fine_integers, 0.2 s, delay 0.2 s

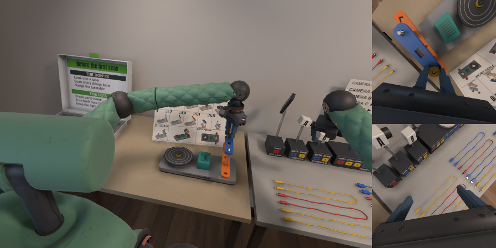R 653 -710 254, 32 -35 -88, -53 -84 14, 110. L 702 -327 187, 1 0 -100, 77 64 1, 26. Base. Camera -105 -267 679, 85 16 -50, 21 -98 6
65297,-71050,25449,27190,-7342,6024,11000,70187,-32712,18666,13250,28445,69,2630,0,0,0

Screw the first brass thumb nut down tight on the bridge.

65296,-71060,25460,27190,-7340,6024,11000,70204,-32724,18697,14120,28006,-32,3630,4,-1,0
